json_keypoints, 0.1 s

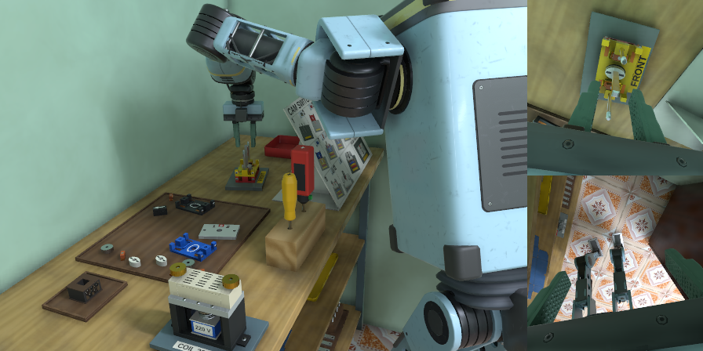R 330 -157 301, 0 0 -100, 0 -100 0, 110. L 561 379 124, 1 0 -100, -32 -95 0, 35. Base. Camera -723 545 572, 91 -15 -39, -18 -98 -4
{"right": {"points": [329.4, -156.9, 420.6, 329.9, -91.8, 300.6, 330.0, -221.8, 300.6]}, "left": {"points": [559.7, 379.2, 244.1, 552.3, 353.2, 124.1, 569.6, 405.1, 124.2]}, "base": [0.0, 0.0, 0.000]}

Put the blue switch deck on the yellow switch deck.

{"right": {"points": [329.5, -156.9, 420.6, 330.0, -91.8, 300.6, 330.0, -221.8, 300.6]}, "left": {"points": [552.6, 384.1, 270.9, 546.3, 358.1, 150.7, 560.6, 410.9, 151.0]}}
